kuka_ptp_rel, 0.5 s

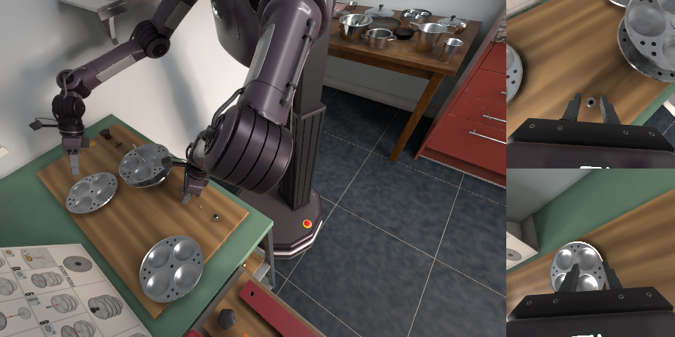R joints 46 16 -30 44 -48 -30 -118, 705 -147 887, 44 34 -83, 14 -94 -31, 42. L joints 69 43 -127 111 -7 -47 -74, 407 113 832, 50 -18 -85, -33 -94 0, 36. Torso joints 841. Base. Camera 356 617 1460, -23 -59 -77, -88 46 -9

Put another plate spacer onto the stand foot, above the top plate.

L: PTP_REL {A1 0.04, A2 0.06, A3 0.11, A4 0.07, A5 -0.25, A6 0.04, A7 0.13}
L: GRIP(9.7)
